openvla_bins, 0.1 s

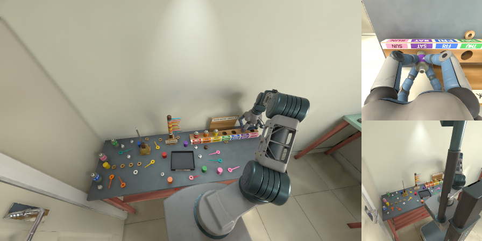R 466 45 914, -1 62 78, -80 -48 37, 27, tips 0 -22 157, 23 0 157, 0 24 157, -23 0 157. Base. Camera 789, 0 -68 -73

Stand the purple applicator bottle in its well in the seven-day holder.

128 131 130 128 128 128 20 128 128 128 128 128 128 128 128 128 128 128 128 128 128 128
